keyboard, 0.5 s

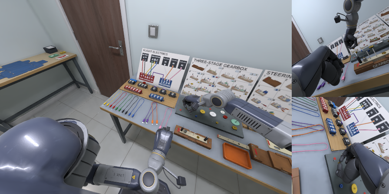R 262 497 394, -2 100 4, -36 -4 93, 0, tips 17 35 106, 19 54 108, 6 44 67, -10 42 59, -22 41 54. L 129 505 233, 39 65 65, -19 75 -63, 0, tips 21 -44 80, 18 -48 125, 6 -43 74, -10 -40 66, -22 -38 60. Base. Camera 575, 0 70 71, 100 0 0

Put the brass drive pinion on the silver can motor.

R> a23 r9 s97 e13 j1 thumb -1 3 -1 index 0 -2 -1 middle 0 1 -3 ring 0 1 -3 little 0 1 -2
